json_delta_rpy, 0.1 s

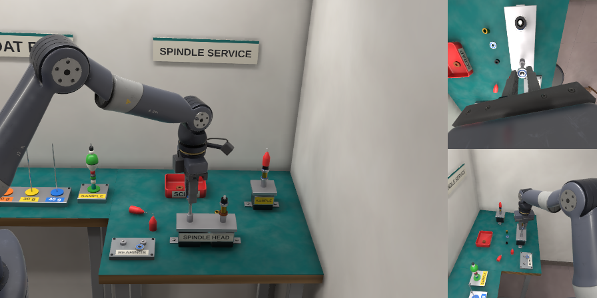R 582 80 143, 0 0 -100, -4 -100 0, 20. Base. Camera 186 -1042 921, 34 81 -48, 93 -36 6

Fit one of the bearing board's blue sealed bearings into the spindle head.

{"arm": {"position": {"x": 0.1, "y": 0.2, "z": -1.0}, "grip": 0.28}}
